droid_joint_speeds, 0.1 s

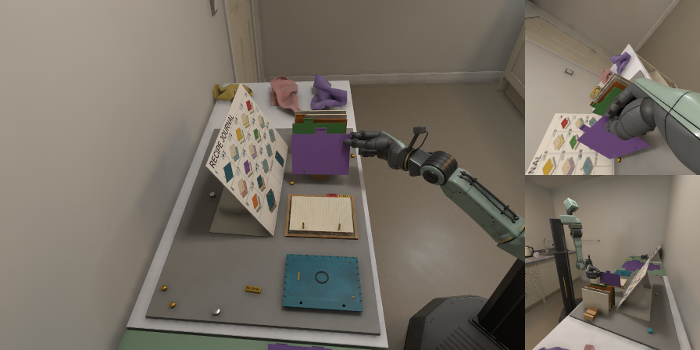R joints 76 -2 118 -10 -39 114, 234 -589 165, 69 -73 -3, -70 -64 -32, 0, tips 19 48 148, 30 63 150, 9 63 149, -13 45 71. Torso joints 617. Base. Camera 875 8 817, -36 -65 -67, -83 55 -8

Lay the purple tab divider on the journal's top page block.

[-0.06, -0.04, 0.18, 0.28, -0.53, 0.32, 1.00, 0.000, 0.000, 0.000, 0.000, 0.000, 0.000, 0.000, 0.000, 0.000, 0.000, 0.000, 0.000, 0.000, 0.000, 0.000, 0.00]
